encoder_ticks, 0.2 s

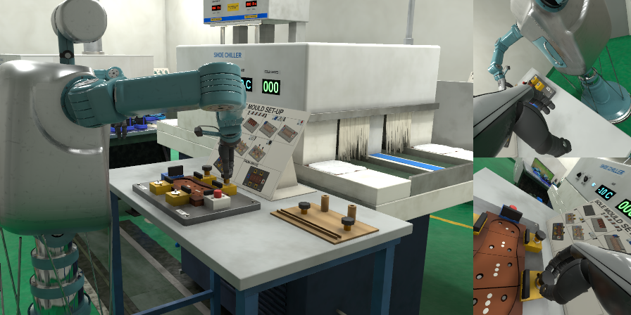R joints 114 52 -119 115 84 -35 13, 481 -161 86, 0 -1 -100, 62 79 -1, 23, tips 15 28 124, 24 67 125, 6 65 125. L joints 88 90 -76 122 127 -80 -71, 315 321 152, 0 0 -100, 18 98 0, 64, tips 15 -7 124, 21 -87 126, 4 -86 125. Torso joints 290. Base. Camera -230 -1279 442, 54 81 -23, 83 -55 1
3346,2644,689,3354,3003,1652,2192,23,15,28,124,24,67,125,6,65,125,3051,3075,1180,3434,3491,1138,1244,64,15,-7,124,21,-87,126,4,-86,125,290,0,0,2048

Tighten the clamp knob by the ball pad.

3259,2658,801,3434,2732,1497,2592,8,18,46,119,23,58,123,6,57,122,3051,3077,1184,3435,3493,1136,1245,65,15,-7,124,21,-87,126,4,-86,125,289,0,0,2048
